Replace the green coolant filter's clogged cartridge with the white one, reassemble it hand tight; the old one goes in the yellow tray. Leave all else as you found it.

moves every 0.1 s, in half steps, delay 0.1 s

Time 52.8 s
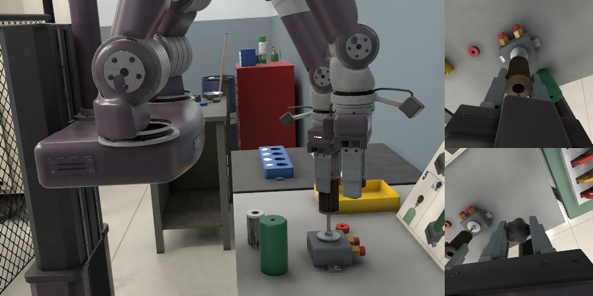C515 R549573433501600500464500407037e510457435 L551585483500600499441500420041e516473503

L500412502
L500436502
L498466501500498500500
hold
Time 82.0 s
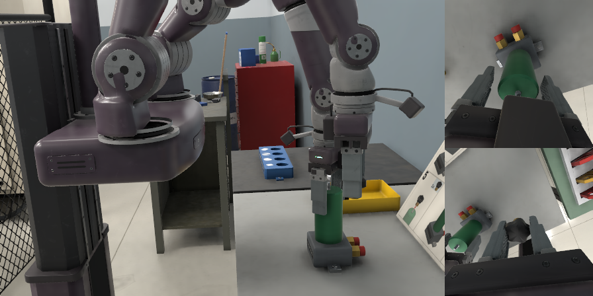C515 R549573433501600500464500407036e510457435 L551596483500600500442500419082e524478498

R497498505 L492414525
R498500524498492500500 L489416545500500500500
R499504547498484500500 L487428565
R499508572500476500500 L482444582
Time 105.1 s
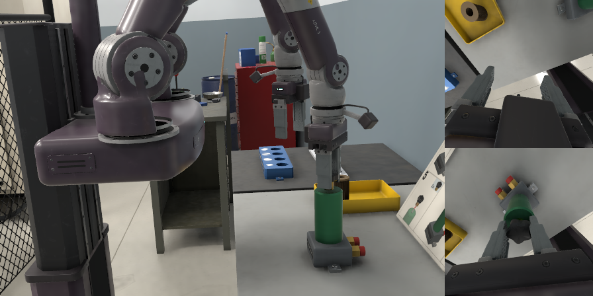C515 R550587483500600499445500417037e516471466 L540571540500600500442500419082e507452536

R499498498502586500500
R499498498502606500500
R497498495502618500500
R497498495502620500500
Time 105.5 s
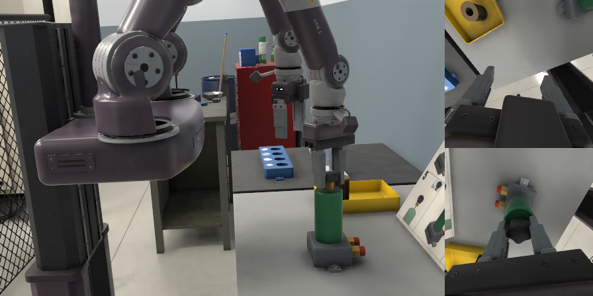C515 R550587483500600499405500469037e516471466 L540571540500600500442500419082e507452536

R497498495502618500500
R497498495502618500500
R497498495502620500500
R497498497502620500500
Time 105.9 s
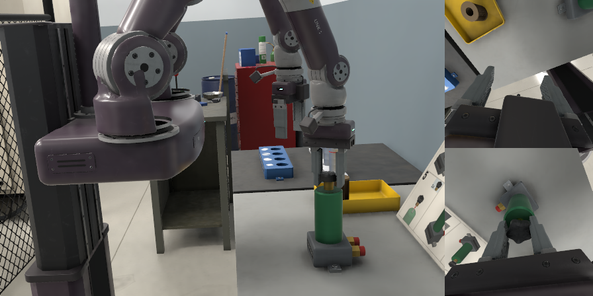C515 R550587483499600499416500555037e516471466 L540571540500600500442500419082e507452536

R497498497502620499500
R497498497502620499500
R495498497502620499500
R495498497502620499500
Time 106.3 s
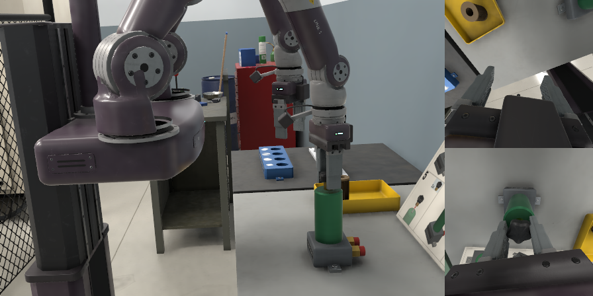C515 R550587483499600499491501600037e516471466 L540571540500600500442500419082e507452536

R495498497502620499500
R497498497502620499500
R496498499502620499500
R496498499502620499500
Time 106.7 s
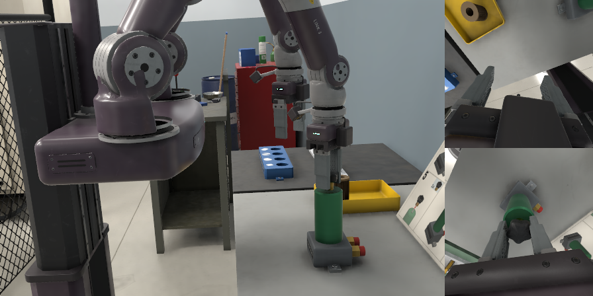C515 R550587483499600499573501569037e516471466 L540571540500600500442500419082e507452536

R496498499502618499500
R496498499502620499500
R496498499502620499500
R496498499500620498500
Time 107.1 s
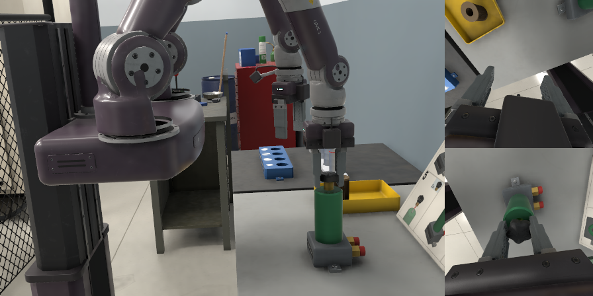C515 R550587483499600500599501487037e516471466 L540571540500600500442500419082e507452536

R496498499500606498500
R497498497500582498500
R497498497500554498500
hold
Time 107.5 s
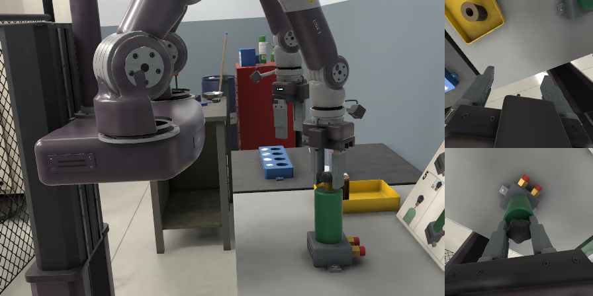C515 R550587483500600500567500425037e516471466 L540571540500600500442500419082e507452536

hold
R497498497
hold
R497498497500500500517
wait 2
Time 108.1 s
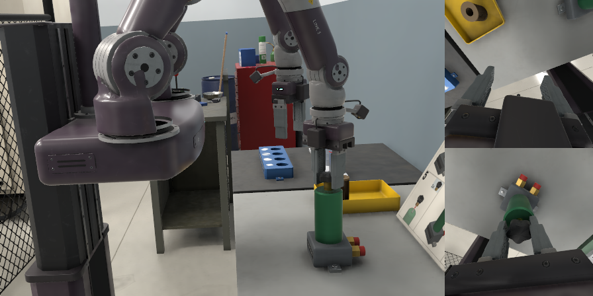C515 R550587483500600500562500422042e516471466 L540571540500600500442500419082e507452536

hold
R500500500500480498500
R498500500500444498500
R497498497500414500500
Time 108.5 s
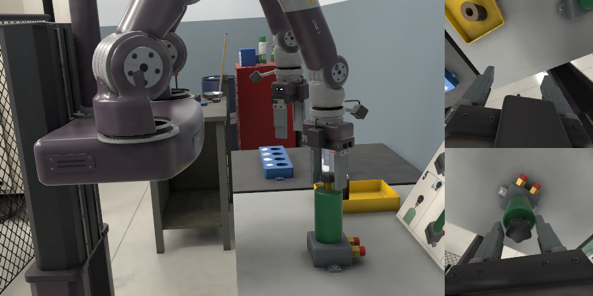C515 R550587483500600500567500425054e516471466 L540571540500600500442500419082e507452536

R497496497500394500500
R499498498500384500500
R499500498498380500500
R499498498500380498500
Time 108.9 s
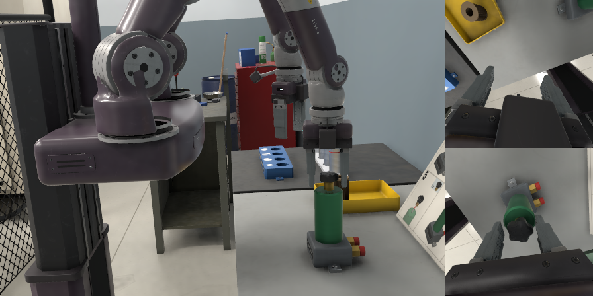C515 R550587483500600500600500491054e516471465 L540571540500600500442500419082e507452536

R499498498500380500500
R499498498500382500500
R499498498500382500500
R499498498500380500500
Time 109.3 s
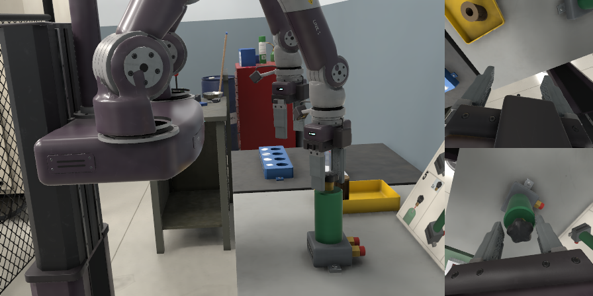C515 R550587483500600500569500572054e516471465 L540571540500600500442500419082e507452536

R499500498498380500500
R498500500499382498500
R500498500500380500500
R500498500500380500500
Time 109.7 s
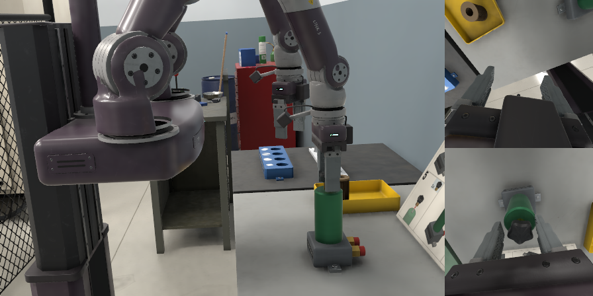C515 R550587483500600500487500599054e516471465 L540571540500600500442500419082e507452536

R499498498500382500500
R499498498498382500500
R498498500498380500500
R498498501500382500500
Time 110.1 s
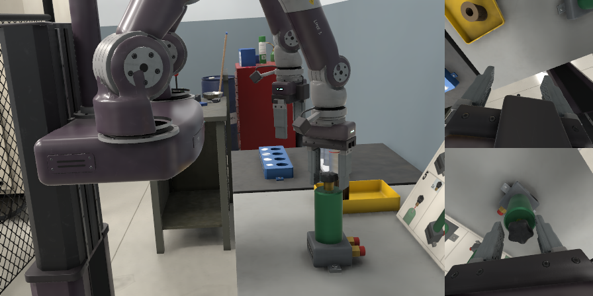C515 R550587483500600500414500551054e516471465 L540571540500600500442500419082e507452536

R498498500500382500500
R498498500500382498500
R496498499500380498500
R496498499500394500500
